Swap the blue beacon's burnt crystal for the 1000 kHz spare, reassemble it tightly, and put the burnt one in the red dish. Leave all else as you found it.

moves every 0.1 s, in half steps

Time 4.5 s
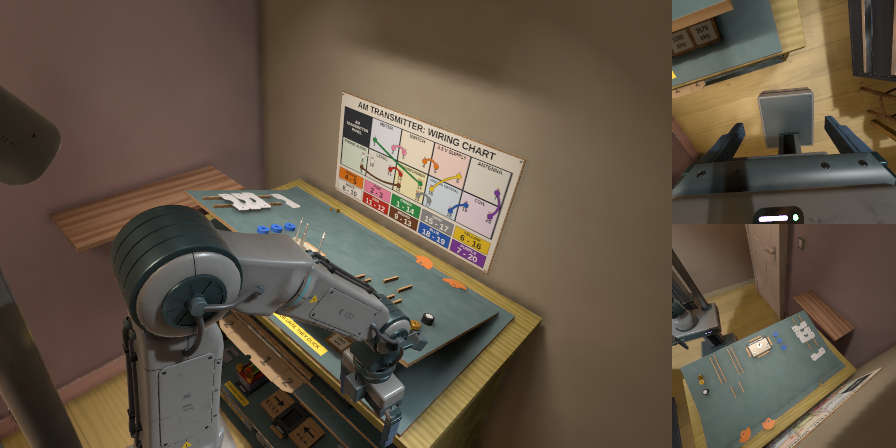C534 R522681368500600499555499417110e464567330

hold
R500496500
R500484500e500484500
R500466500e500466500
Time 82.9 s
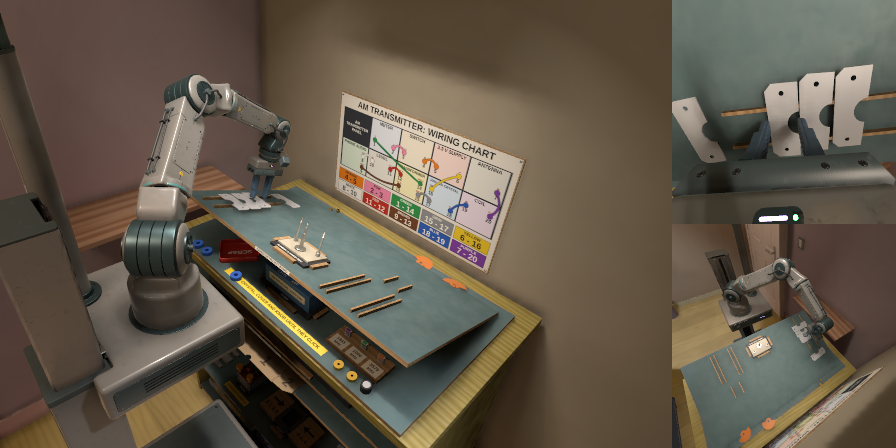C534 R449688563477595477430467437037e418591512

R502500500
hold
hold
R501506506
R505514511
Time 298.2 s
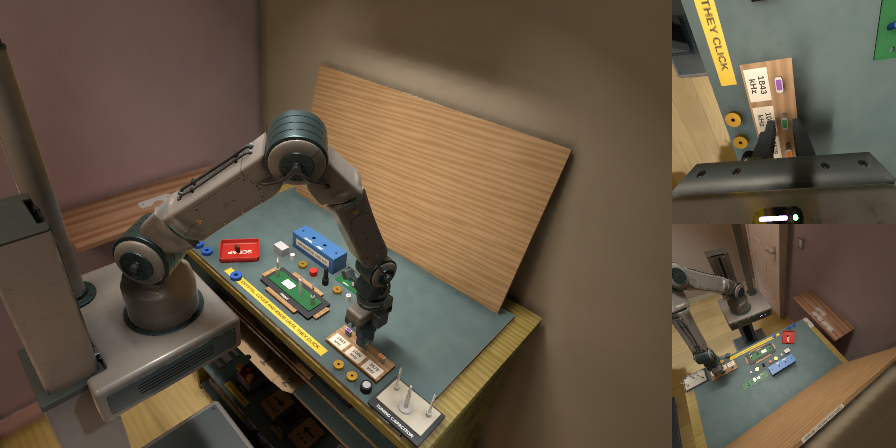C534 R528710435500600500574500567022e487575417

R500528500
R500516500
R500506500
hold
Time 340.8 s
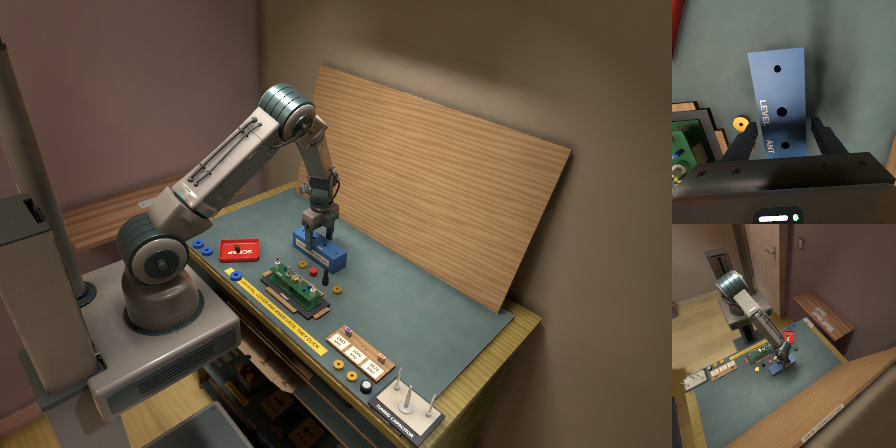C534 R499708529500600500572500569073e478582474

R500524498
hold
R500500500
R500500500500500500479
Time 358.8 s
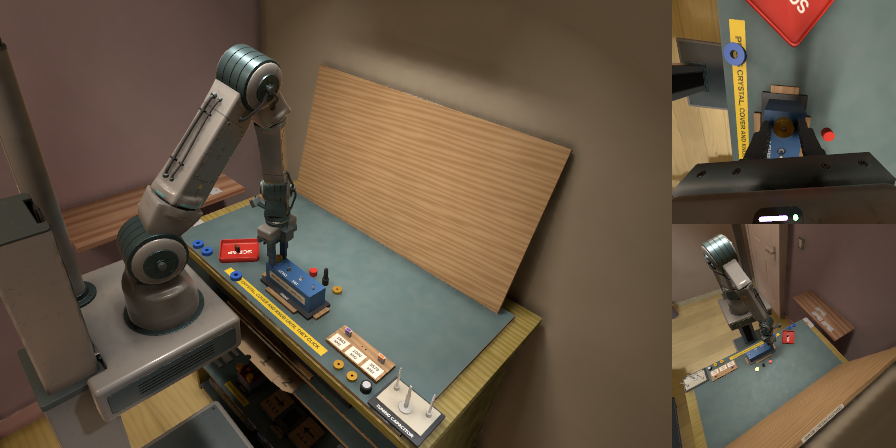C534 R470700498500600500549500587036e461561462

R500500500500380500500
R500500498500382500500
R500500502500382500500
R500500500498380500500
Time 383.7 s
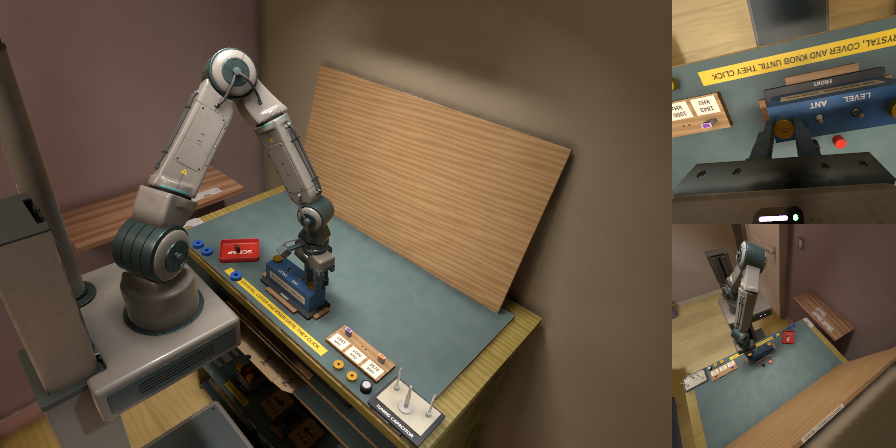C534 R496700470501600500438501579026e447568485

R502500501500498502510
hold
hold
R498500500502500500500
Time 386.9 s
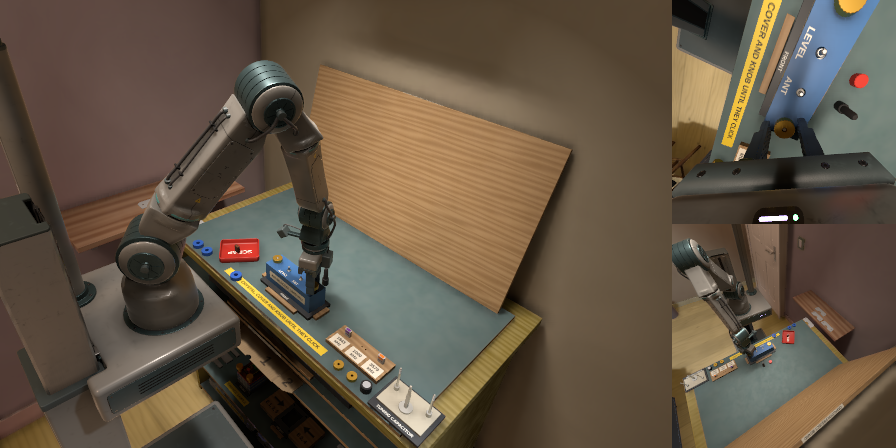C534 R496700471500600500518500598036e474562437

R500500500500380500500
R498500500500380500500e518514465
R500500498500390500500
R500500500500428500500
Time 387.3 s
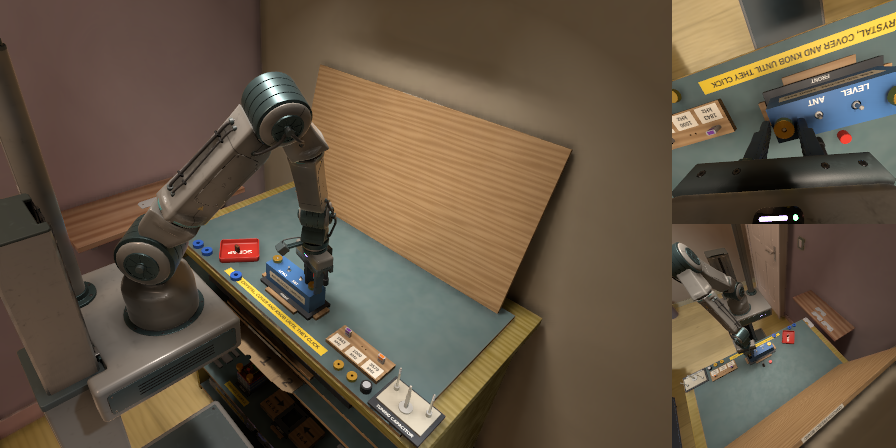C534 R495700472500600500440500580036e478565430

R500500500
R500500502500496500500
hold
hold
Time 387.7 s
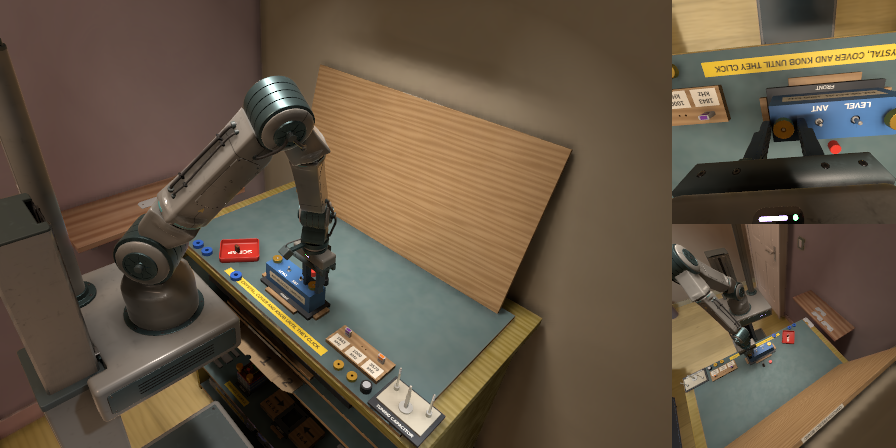C534 R495700472500600500430500571036e478566429

R500500500500500500500
R500502502500500500464
hold
hold
hold
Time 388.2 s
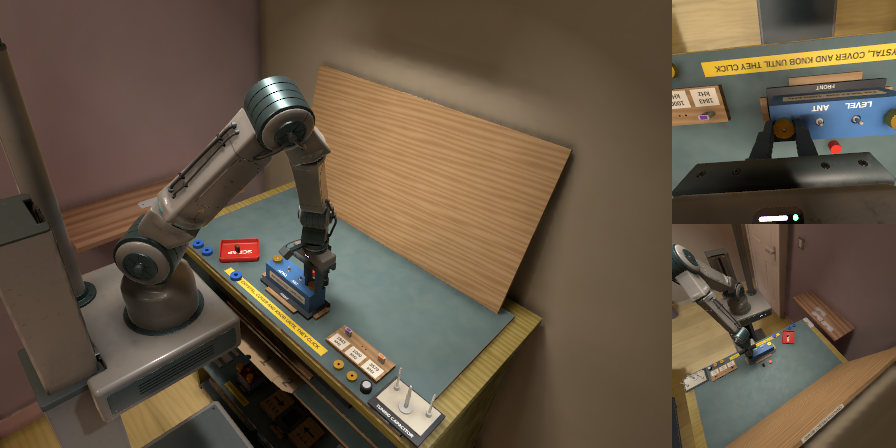C534 R496700472500600500430500571026e478566429

R500500500500508500500
R500500500500548500500
R500500500502590500500
R500500500502614500500
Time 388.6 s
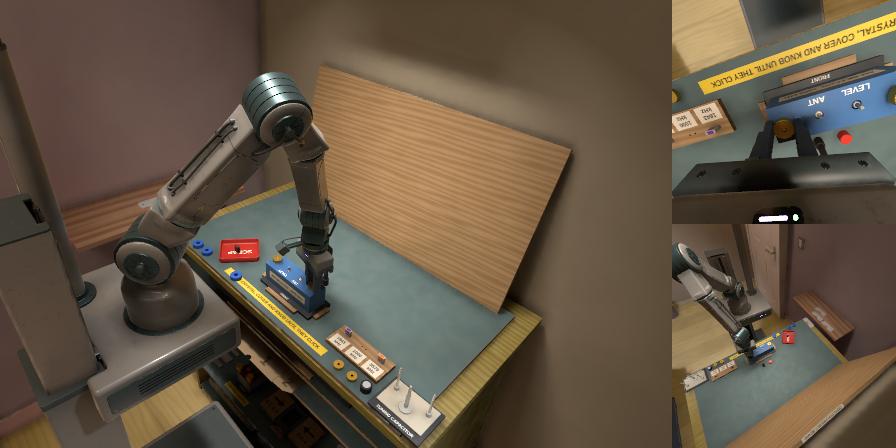C534 R496700472500600500456500590026e477564432

R500500500502620500500
R500500500502620500500
R500500502502620500500
R500500502502620500500
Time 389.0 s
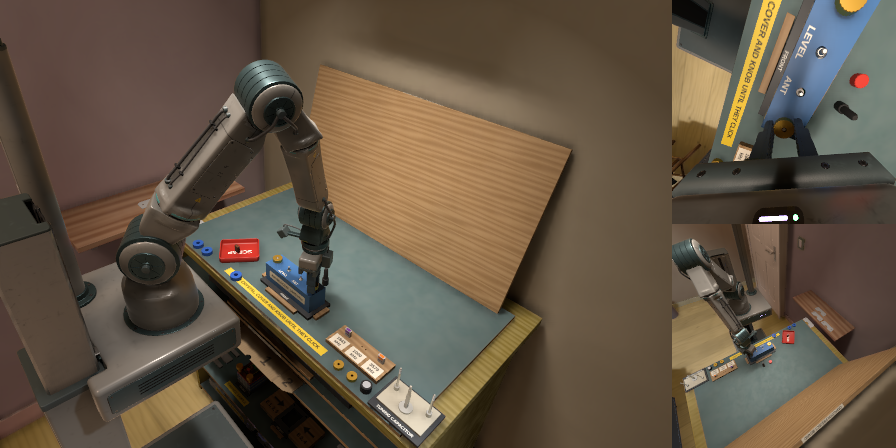C534 R496700471500600499538500592026e472562440

R500500502502620500500
R500500502502618500500
R500500502502618500500
R500500502502620500500
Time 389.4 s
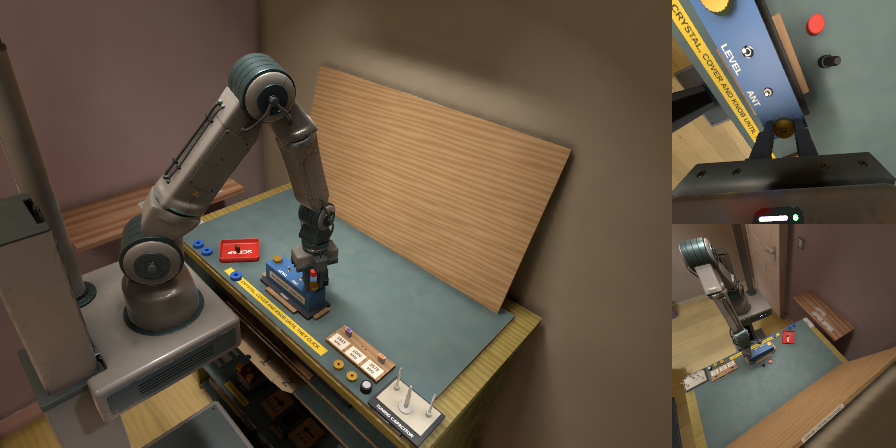C534 R496700471500600499595501532026e469561447

R500500502502620500500
R500500502501620498500
R500500502501618498500
R500500502501618498500
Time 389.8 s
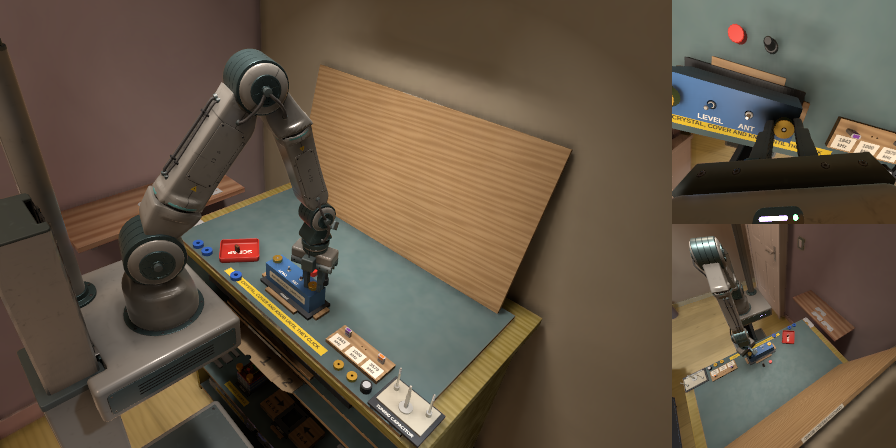C534 R496700471500600500587500450026e465560454

R500500502502620500500
R500500502502620500500
R500500502502618500500
R500500502502618500500
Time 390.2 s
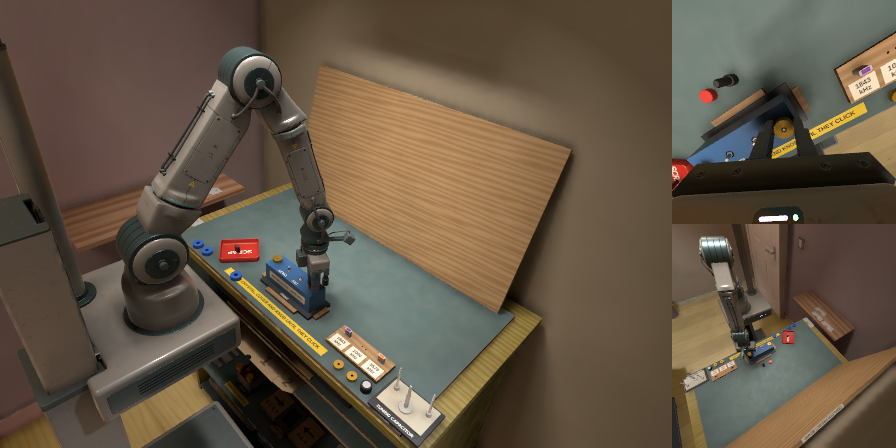C534 R496700471500600500519500402026e461560460

R500500502502620501500
R500500502502620501500e481508540
R500502502502620501500
R500502502502618500500
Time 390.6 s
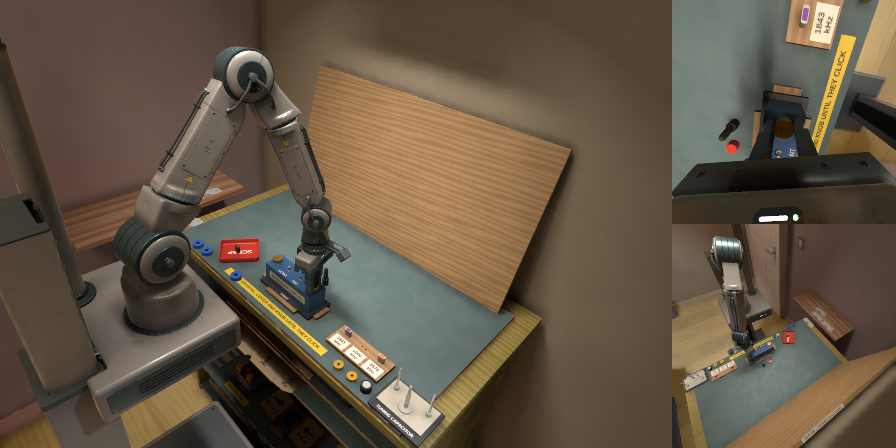C534 R496700471500600499439500421026e457562469

R500502502502618500500
R500502502502620500500
R500502502502620501500
R500502502502618501500
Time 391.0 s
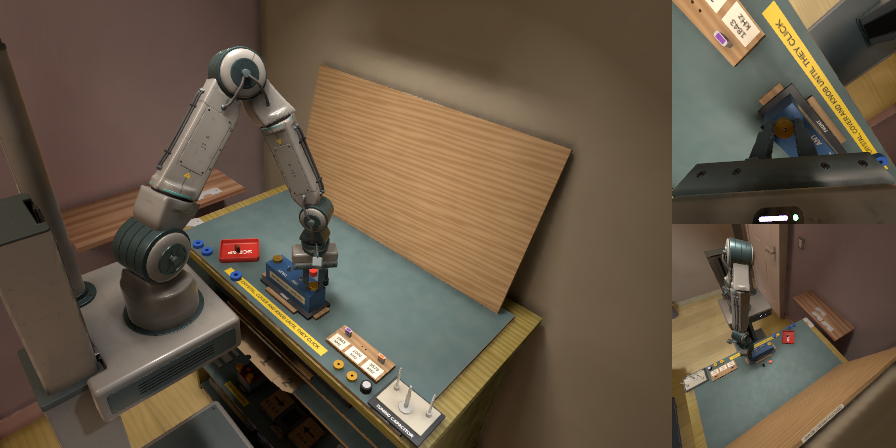C534 R496700471500600500400500494026e453564476

R500502502502618501500
R500502502500620502500
R500502502500612502500
R500502502500572502500
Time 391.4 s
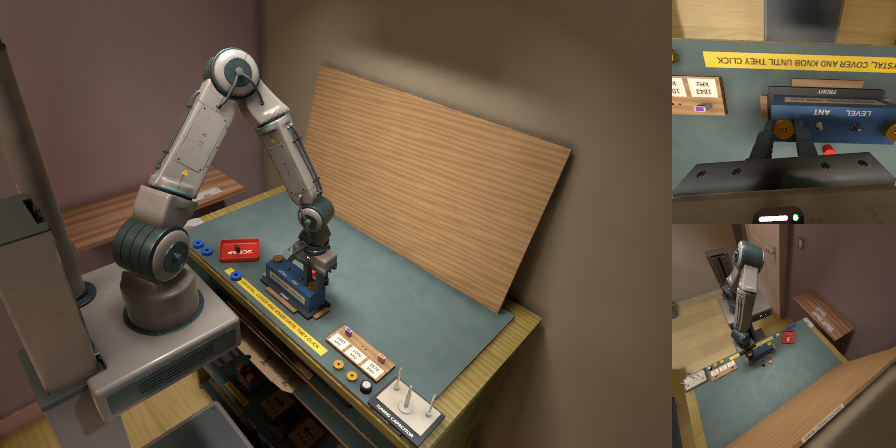C534 R496700471501600500428501570026e448568484

hold
R500502502500504502500
hold
hold
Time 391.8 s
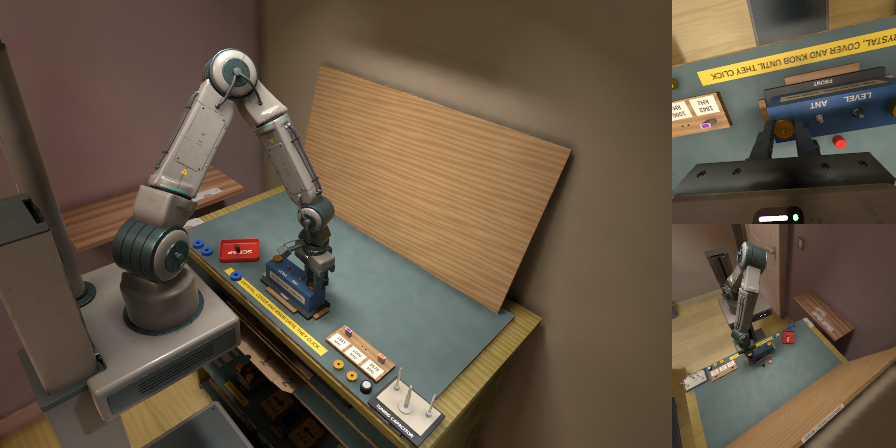C534 R496700471501600500438501579026e447569486

R500500500500500500500
hold
hold
hold
R500500500500500500500
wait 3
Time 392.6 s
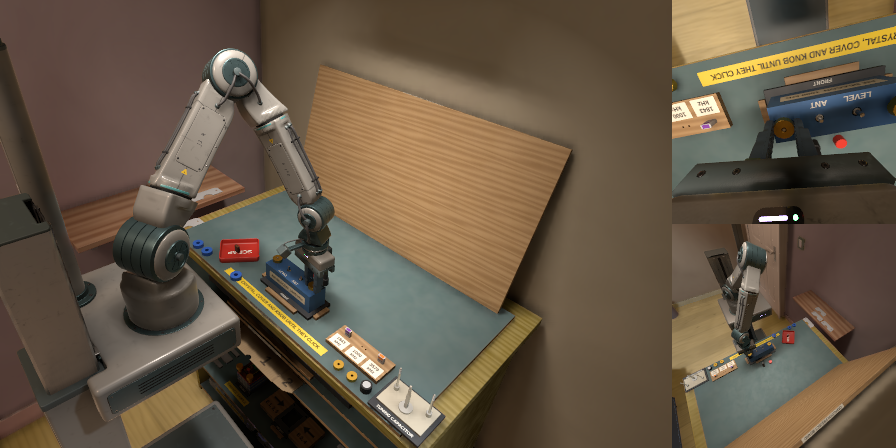C534 R496700471501600500439501579026e447569486

R500500500500500500510
hold
hold
R500500500500466500500
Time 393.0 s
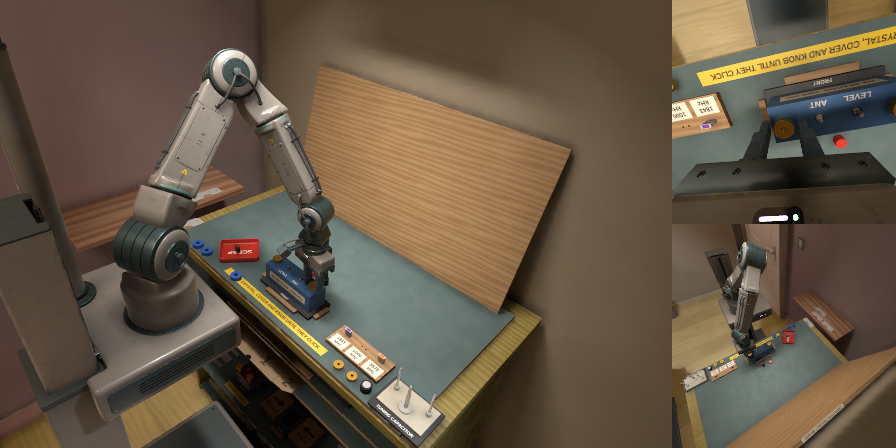C534 R496700471501600499438501578036e447569486

R500502502500420500500
R500502502500390500500
R500500500500382500500
R500498500500380498500
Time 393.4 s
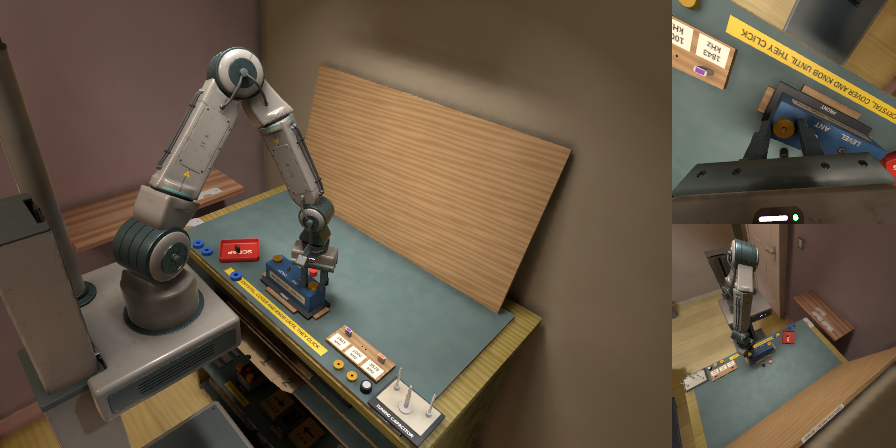C534 R496700471500600500401500514036e451565479

R500500500500380498500
R500500500500380498500
R500500500500380500500
R500498498498380500500
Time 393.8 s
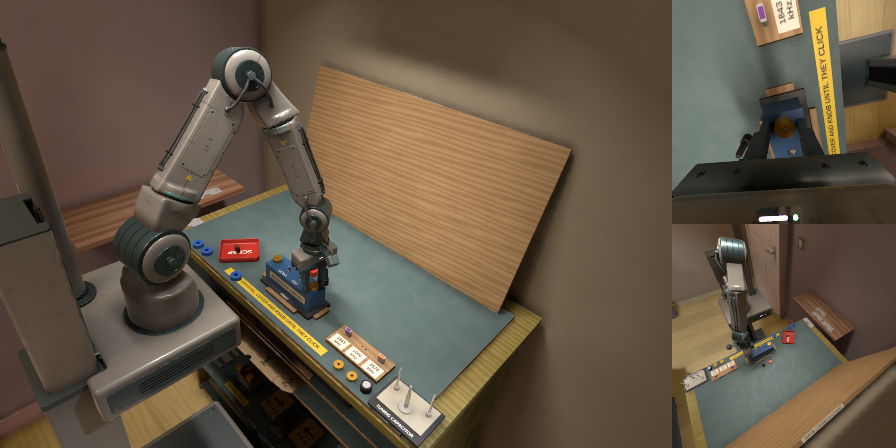C534 R496700471500600500425500434036e456562470

R500500498498380500500
R500500500500382498500
R500500500500382498500
R500500500500380500500
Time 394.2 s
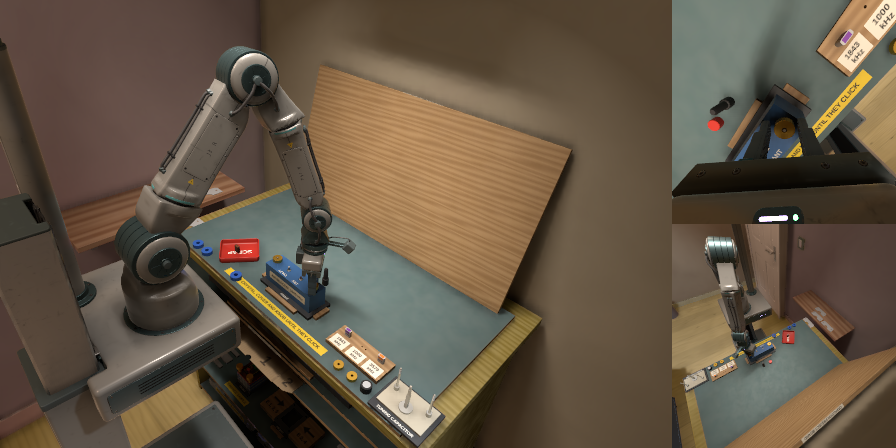C534 R496700471501600500500500400036e460561463

R500500500498380500500
R500500500498382500500
R500498500500382500500
R500498500500380500500
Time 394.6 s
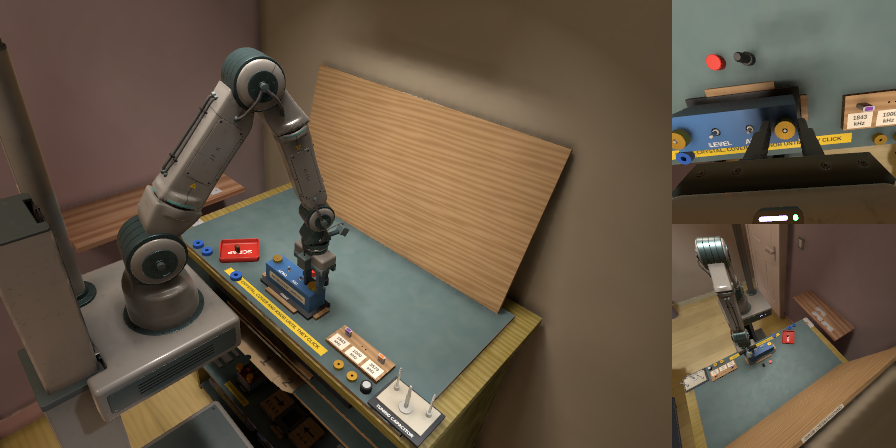C534 R496700472500600500575500434036e464560457

R500500498500380498500
R500502500500382498500
R500500500498382500500
R500500500498382500500
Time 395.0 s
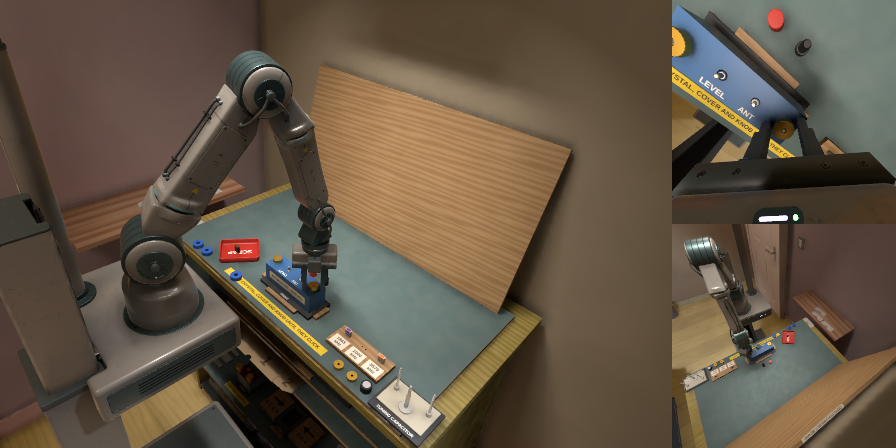C534 R496700472500600500599500513036e467561450

R500500498500380500500
R500500498500380500500
R500500500500382500500
R500500500498382500500
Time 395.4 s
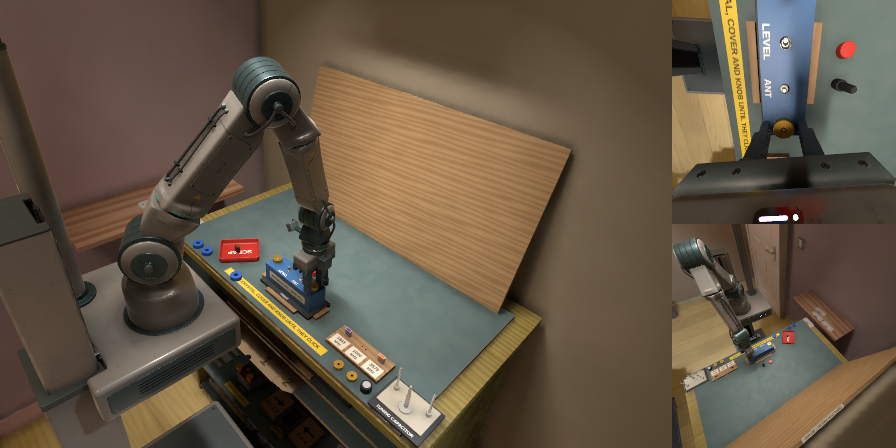C534 R496700472500600500564500577036e471562443

R500500500498380500500
R500500500500380500500
R500500500500382500500
R500500498500382500500
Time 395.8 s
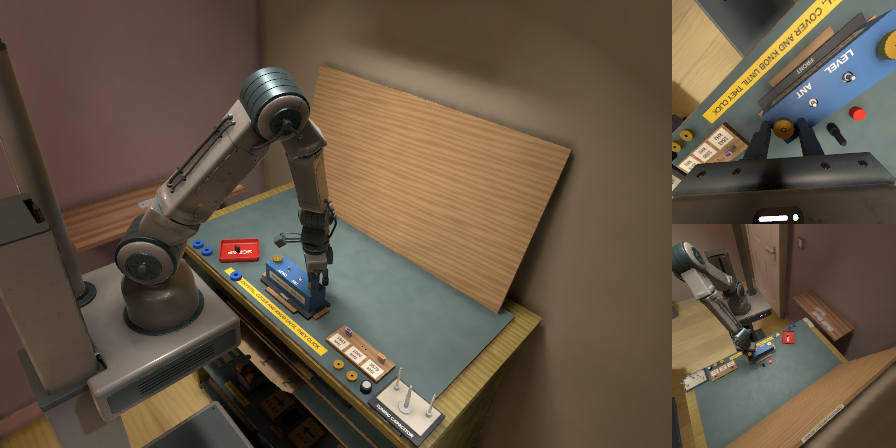C534 R496700472500600500474500597036e476564435

R500500500500382500500
R500502500500410500500
R500500500500456500500
R498500500500488500500
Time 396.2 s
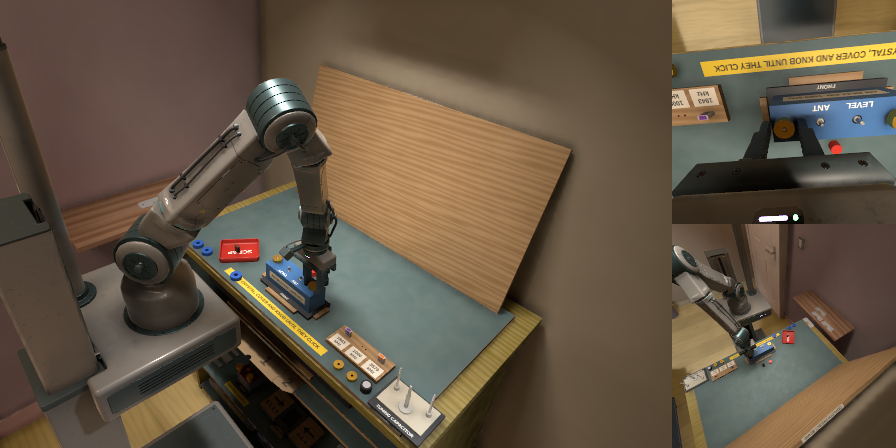C534 R496700472500600500430500571036e479566429

hold
R500500500500502500464
hold
hold
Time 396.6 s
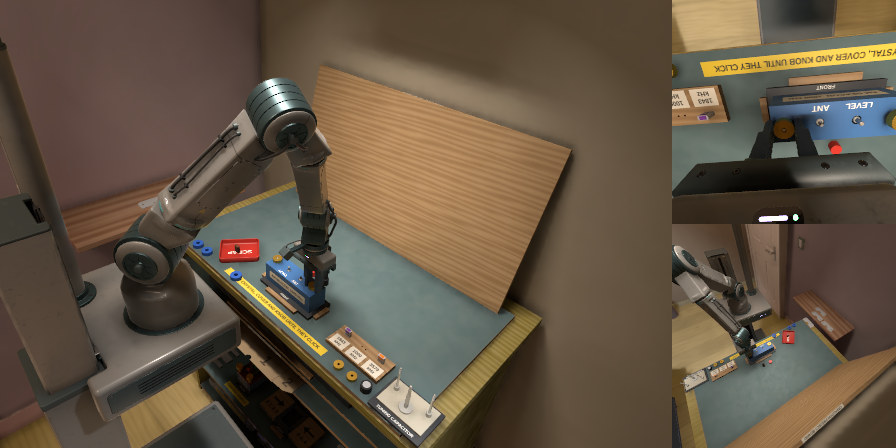C534 R496700472500600500430500571027e479566429

R500500500500500500500
hold
R500500500500530500500
R500500500500576500500
R500500500500608500500
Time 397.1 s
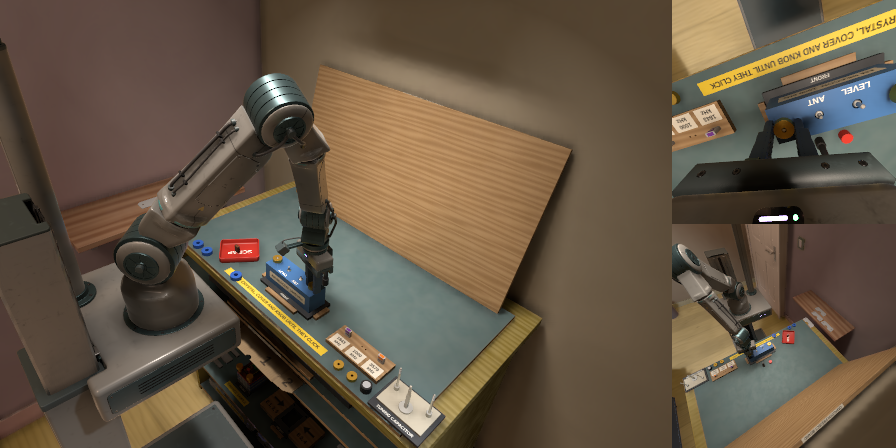C534 R496700472500600500458500591027e478565431

R500500500502618500500
R500500500502618500500
R500500500502620500500
R500500500502620500500
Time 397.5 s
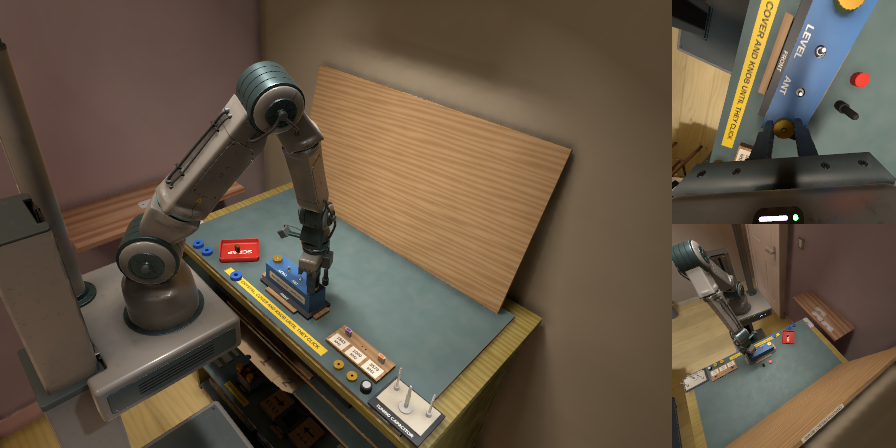C534 R496700471500600499540501592027e474563439

R500500500502620500500
R500500500502618500500
R500500500502618500500
R500498500501620498500
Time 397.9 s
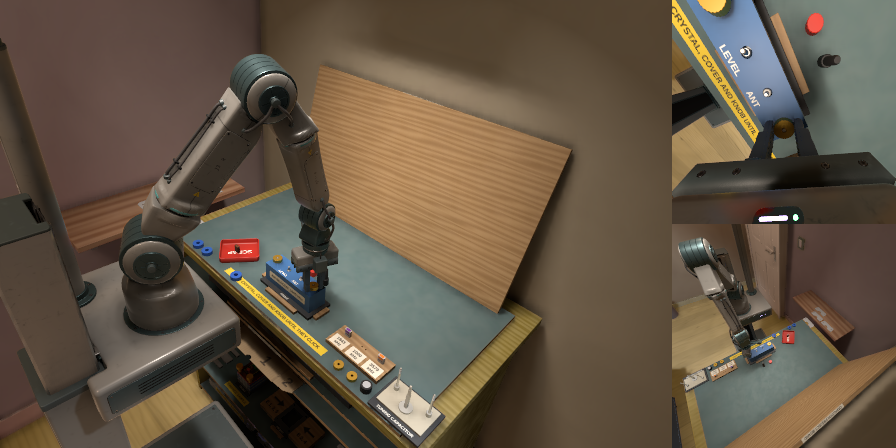C534 R496700471499600500595501531027e470561446

R500498500501620498500
R500498500501620498500
R500498500501618498500
R500498500502618500500
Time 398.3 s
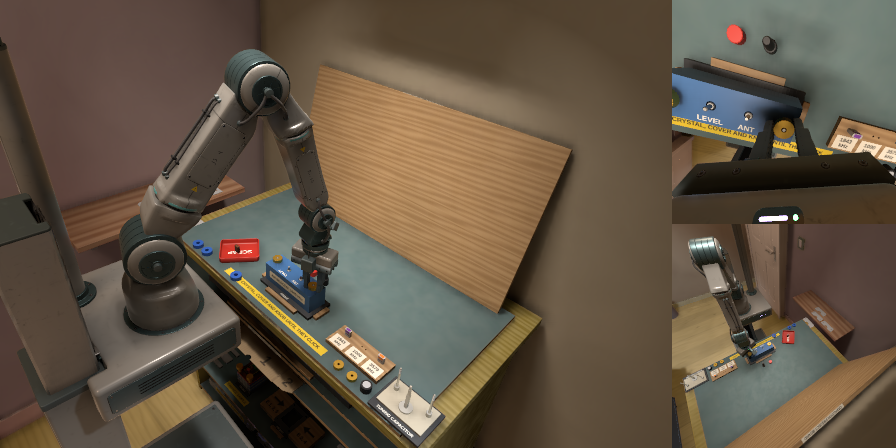C534 R496701471500600500586500449027e466560453

R500498500502618500500
R500498500500620500500
R500498500500620500500e477502540
R500498500500620500500
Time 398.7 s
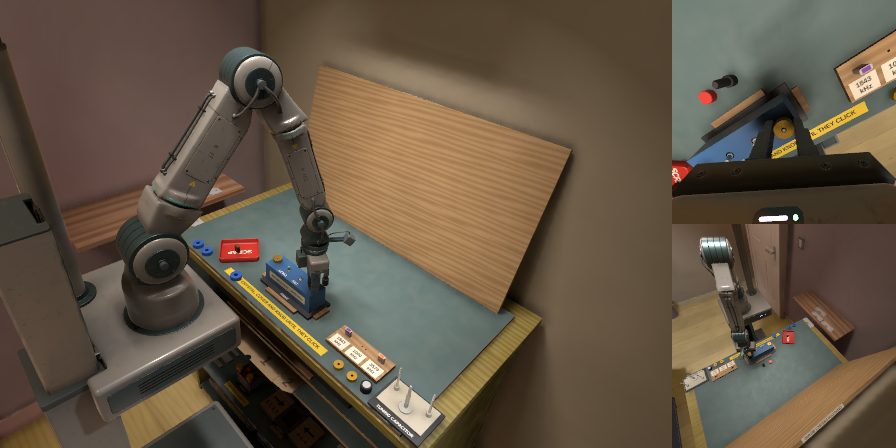C534 R496701471500600500518500402027e462561460

R500498500502618500500
R500498500502618501500
R500498500502618501500
R500498500502620501500
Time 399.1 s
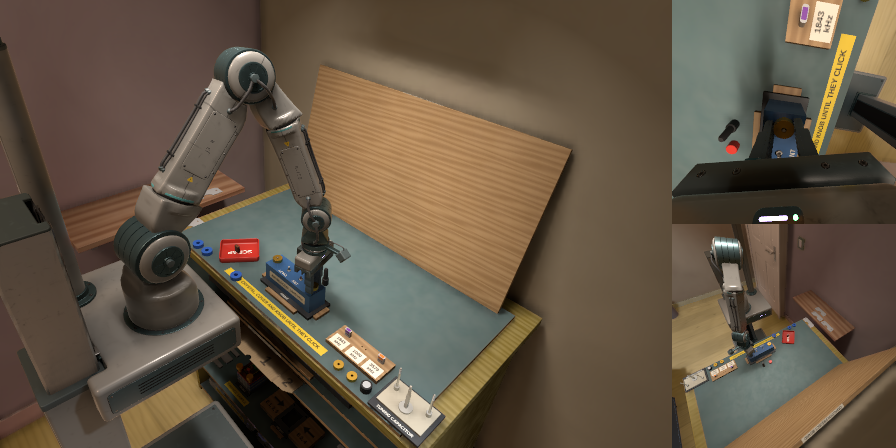C534 R496701471500600499438500421027e458562467

R500498500502620500500
R500498500502618500500
R500498500502618500500
R500498500502620500500
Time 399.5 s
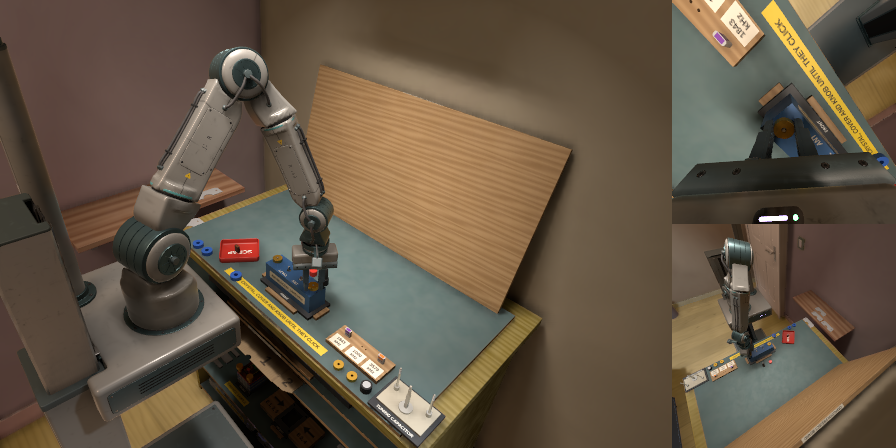C534 R496701471500600500400500495026e454564475

R500498500502620501500
R500498500502618501500
R500498500500618502500
R500498500500590502500
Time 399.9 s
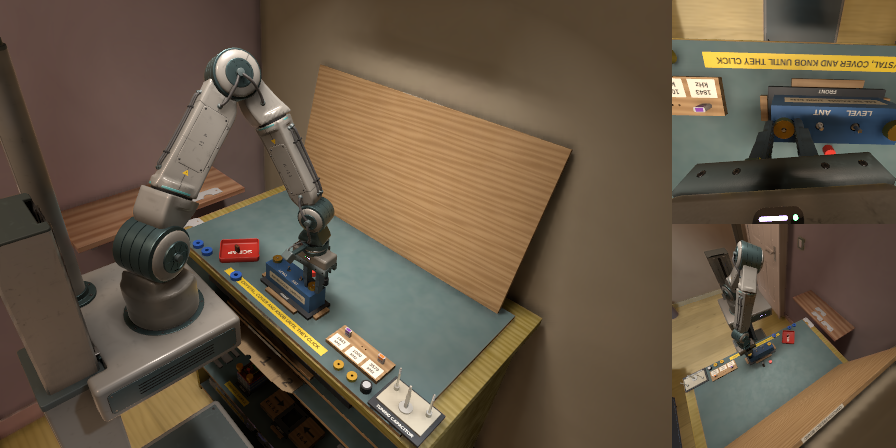C534 R496700471501600500429501570026e449567483

R500498500500546502500
hold
hold
R500498500500502500500
